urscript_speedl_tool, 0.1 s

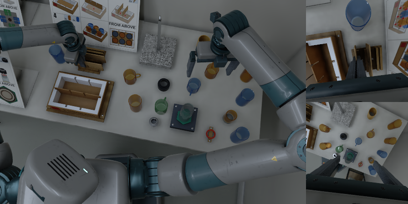R 202 820 392, 0 100 0, 100 0 6, 128. L -320 1104 567, 0 100 0, 20 0 98, 3. Base. Camera 1150, 1 95 32, 100 -1 0

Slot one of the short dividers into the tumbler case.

speedl(in_tool([0.000, 0.000, 0.000, 0.00, 0.00, 0.00]), a=5) # right
rq_move(0) # right
speedl(in_tool([-0.002, -0.001, -0.117, 0.01, 0.00, 0.43]), a=5) # left
rq_move(255) # left
set_base([0.000, 0.000, 0.00])
